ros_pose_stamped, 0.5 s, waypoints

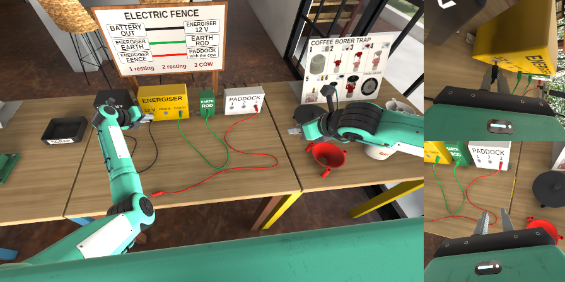R 513 -336 203, 59 20 -78, 34 -94 1, 29. L 764 203 56, 54 -55 -64, 2 -75 66, 14. Base. Camera 129 -10 692, 60 -7 -80, -11 -99 0
right_pose: {position: {x: 0.5133, y: -0.3358, z: 0.2029}, orientation: {x: -0.929, y: -0.164, z: -0.327, w: 0.050}}
right_gripper: {position: 0.0285}
left_pose: {position: {x: 0.7641, y: 0.2030, z: 0.0560}, orientation: {x: 0.898, y: 0.107, z: 0.259, w: 0.338}}
left_gripper: {position: 0.0135}
base: {forward: 0.0000, left: 0.0000, turn_left: 0.000}

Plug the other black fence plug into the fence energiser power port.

right_pose: {position: {x: 0.5129, y: -0.3358, z: 0.2031}, orientation: {x: -0.929, y: -0.164, z: -0.327, w: 0.050}}
left_pose: {position: {x: 0.7787, y: 0.2028, z: 0.0563}, orientation: {x: 0.898, y: 0.108, z: 0.260, w: 0.338}}
left_gripper: {position: 0.0000}
